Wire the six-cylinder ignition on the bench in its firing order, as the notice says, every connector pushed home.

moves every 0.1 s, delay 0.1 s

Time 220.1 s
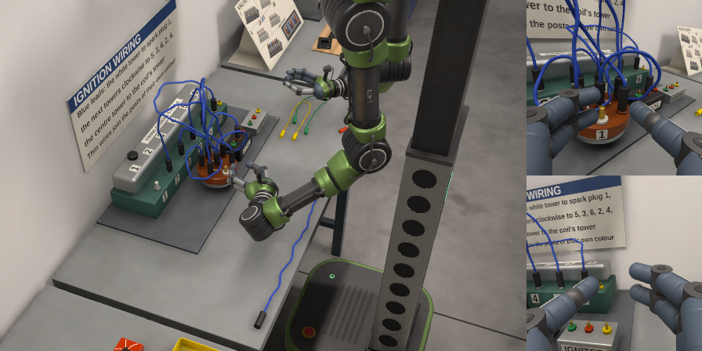C543 R524815702403484517517500598028t500477645i512522646m488522646e594764648 L488819599452507587588502548027t500523646i512478647m488478646e566763556

R491501488504493492500 L495503486490502503500
R488502484505491488500 L493505480485503504500
R487503482506489485500 L491507473481503505500
R487504481507488483500 L490509468479503505500
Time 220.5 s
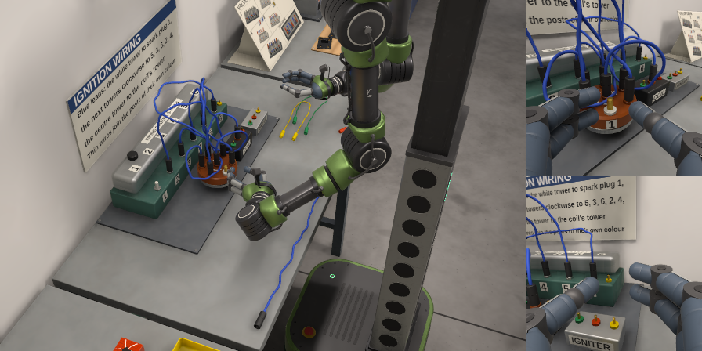C543 R521815698401493509510495599028t500477645i512522646m488522646e594764646 L486821594454515587589510545027t500523646i512478647m488478646e566763557

R488504482508488482500 L490510465477502504500
R489504482509488481500 L491511462477502504500
R490504482510488481500 L492511460476501503500
R492504482510488482500 L493511458476501503500
